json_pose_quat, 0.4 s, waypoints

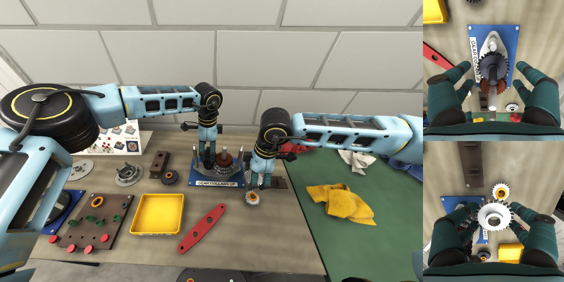R 384 -159 138, 1 0 -100, -100 8 -1, 51, tips 19 -32 130, 19 35 131, -19 36 131, -19 -34 131. L 503 -5 149, -1 1 -100, 100 -8 -1, 74, tips 19 45 131, 19 -45 131, -19 -45 131, -19 45 131. Base. Head -2 45. Camera 136 -5 562, 71 -3 -70, -4 -100 0
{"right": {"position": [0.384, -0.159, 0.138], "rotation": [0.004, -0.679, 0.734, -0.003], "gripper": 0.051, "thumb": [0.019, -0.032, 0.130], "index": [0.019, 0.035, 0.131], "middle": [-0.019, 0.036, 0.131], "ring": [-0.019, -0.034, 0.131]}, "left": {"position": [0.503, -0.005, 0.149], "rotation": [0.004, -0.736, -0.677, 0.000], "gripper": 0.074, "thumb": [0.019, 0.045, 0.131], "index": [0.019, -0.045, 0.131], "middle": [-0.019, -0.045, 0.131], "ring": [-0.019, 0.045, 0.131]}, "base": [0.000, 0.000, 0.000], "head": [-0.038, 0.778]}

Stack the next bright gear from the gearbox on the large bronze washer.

{"right": {"position": [0.363, -0.174, 0.059], "rotation": [0.000, -0.679, 0.734, -0.001], "gripper": 0.036, "thumb": [0.019, -0.023, 0.129], "index": [0.019, 0.019, 0.128], "middle": [-0.019, 0.019, 0.128], "ring": [-0.019, -0.018, 0.128]}, "left": {"position": [0.503, -0.006, 0.121], "rotation": [0.001, -0.734, -0.680, -0.001], "thumb": [0.019, 0.046, 0.131], "index": [0.019, -0.044, 0.131], "ring": [-0.019, 0.046, 0.131]}, "base": [0.001, 0.001, 0.000]}
